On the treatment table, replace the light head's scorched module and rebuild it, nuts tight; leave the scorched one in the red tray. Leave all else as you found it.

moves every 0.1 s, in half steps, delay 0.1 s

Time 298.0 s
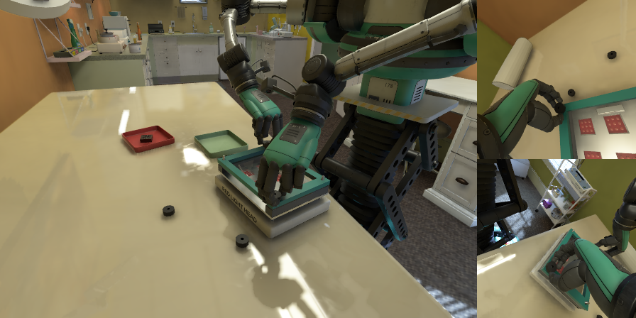C528 R518569405500600499569499428017t514530623i522566625m506557622r490543556l478542551e499490498 L518567346500600500562500579019t512470624i525434626m507437625r490457556l478458551e597480324

Rt501491500i501506500m500511502r500498504l500498504 L500500500t501507500i499493499m500491500r500502504l501502503
Rt500491500i501504500m500510502l501497504 Lt502506500m500491500l501503504
Rt499496501i501501500m500507502r500499506l500499503 Li499498499m500496500r500501507l500501504
Rl501498503 Li499500500l500500502
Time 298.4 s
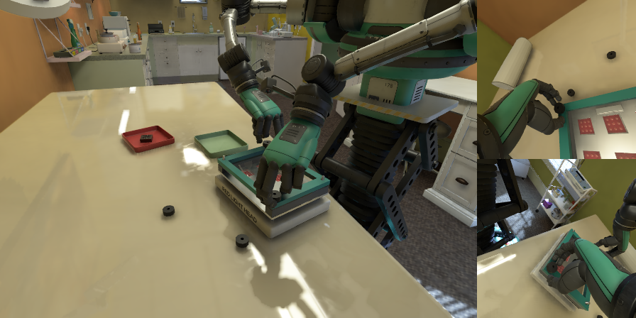C528 R518569405500600500569500428033t516522624i523572625m506568624r490541559l478540554e499489498 L518567346500600500561500579033t513476624i524428625m507429625r490459559l478460554e597481324

R500496500m501502501r500500502l501498503 L500498500t501501500r500500504l500500502
R500492500r500500502l501499503 L500494500r500500502
R497484498r500500502 L500490500i500501500r500500502l501500502
R492480494502502501500 L500486500
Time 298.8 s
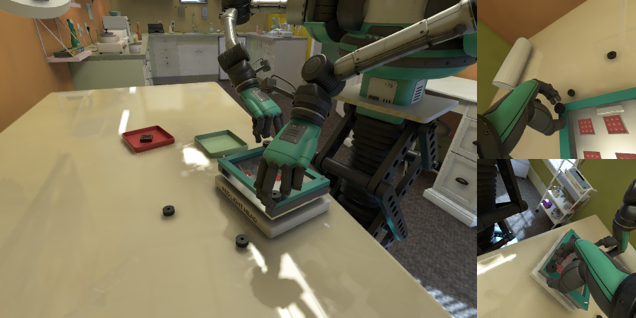C528 R518568405500600500569500428035t515522625i523572625m506571625r490541563l479538557e499489498 L518567346500600500561500579035t514478624i523428625m507428625r490459564l478460557e597480324

R481478485502506501500r500500502l500500501 L498482499500502500500l501500502
R470478477500510500500l500500501 L495480497500506500500
R456480465500512500500r500499501 L490480493500514500500
R445486457500516500500l500501501 L484482489500520500500
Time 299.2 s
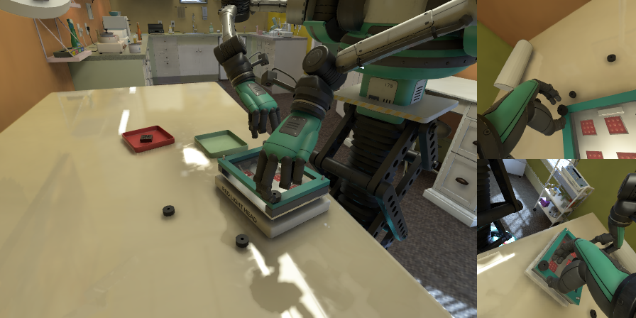C528 R514564402500600500566500425035t515522625i523572625m507571625r490541565l479538559e498488497 L517564346500600500563500578035t514478624i524428625m507428625r490459566l479460559e598479324

R435492447500520500500 L474486484500530500500
R426496441500522500500 L468490480500538500500
R423498439499524502500 L464498478500542500500
R423498439499524502500 L466504476500542500500
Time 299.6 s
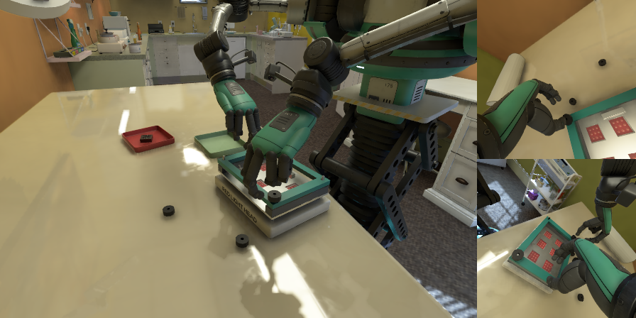C528 R501562391500600500555500417035t515522625i523572625m507571625r490540566l479539560e496488488 L512560343500600500578500563035t515478624i524428625m507428625r490459566l479460559e601477323

R423498439499524502500 L469510478502538501500
R422498438499524502500 L473516483502532501500
R425502440499522502500 L481524489500524500500
R431508445499520502500 L487530494500518500500e487508505
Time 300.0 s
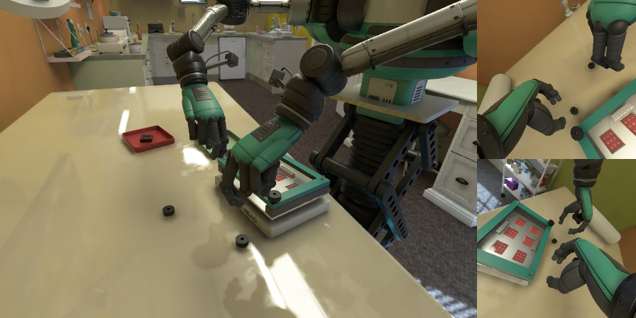C528 R484562378500600500540500408035t515522625i523572625m507571625r490540566l479539560e496490475 L505562338500600500592500538035t515478624i524428625m507428625r490459566l479460559e601479322

R438518452499520502500 L492534494500512500500e490512503
R445528457499518502500 L494536498499508502500e492522501
R455538463499514502500 L495536497500508503500e492522501
R465550470500510503500 L495536497502508501500e496530499
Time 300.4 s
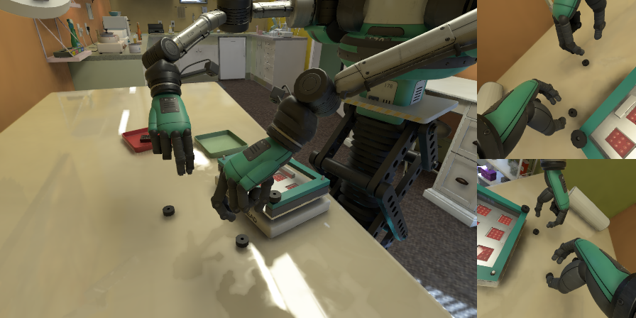C528 R470566368501600500526500403035t515522625i523572625m507571625r490540566l479539560e498495461 L503570336500600499596500529035t515478624i524428625m507428625r490459566l479460559e599482323

R472558478500508503500 L495536497500506500500e500540497
R477554481499506502500 L494532498500506500500
R480546486499506502500 L497526498
R486536488 L498520499500504500500
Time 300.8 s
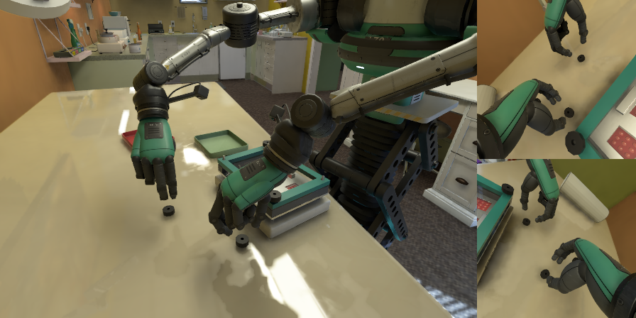C528 R464577362501600500520500402035t515522625i523572625m507571625r490540566l479539560e503504449 L501577336500600500597500523035t515478624i524428625m507428625r490459566l479460559e597489323

R491524491499504502500 L497512500
R495516497 L500508500
L500504500
hold
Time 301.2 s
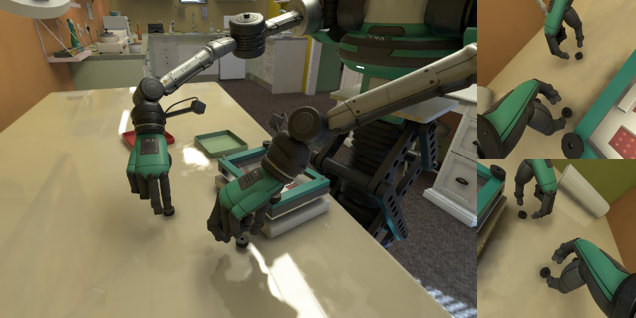C528 R462583361500600500517500401035t515522625i523572625m507571625r490540566l479539560e507509443 L501581335500600500598500521035t515478624i524428625m507428625r490459566l479460559e596491324

hold
hold
hold
R500502500 L502502501
R500506503 L502506504
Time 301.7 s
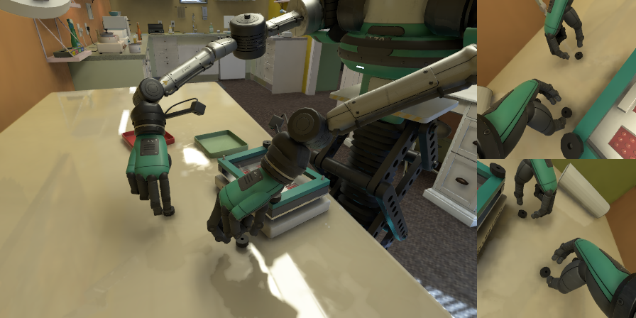C528 R461583361500600500517500401035t515522625i523572625m507571625r490540566l479539560e508509442 L501581335500600500598500522035t515478624i524428625m507428625r490459566l479460559e596491324

R504512505 L504510505
R503516507 L505514506
R503520507 L504516505
R502520504 L502516504
